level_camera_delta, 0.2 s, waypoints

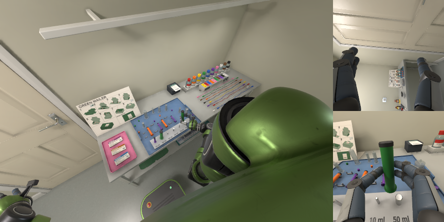R 139 761 544, -55 18 82, 83 0 56, 19, tips 0 -18 145, 12 18 146, -12 18 147. L -642 511 25, -92 0 39, 0 100 0, 126, tips 0 75 145, 12 -74 147, -12 -74 147. Base. Head -33 52. Camera 899, 0 78 62, 100 0 0

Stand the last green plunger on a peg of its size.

R530506492517500511485t500517493i500485494m500485494 L500500500499500500500 B500500500
